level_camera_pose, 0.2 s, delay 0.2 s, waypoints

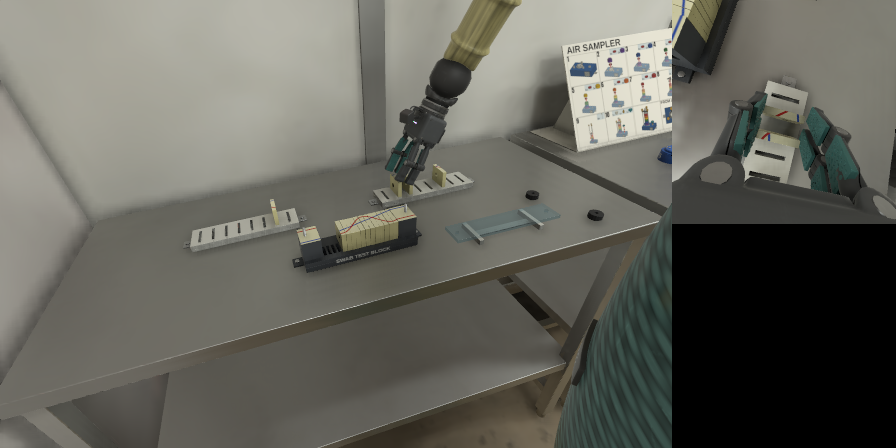R 126 383 759, -47 88 -12, -26 0 97, 51. Base. Camera 457, -5 57 82, 100 10 0
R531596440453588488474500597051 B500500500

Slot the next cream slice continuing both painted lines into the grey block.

R531594440453588487473500596041 B501500500
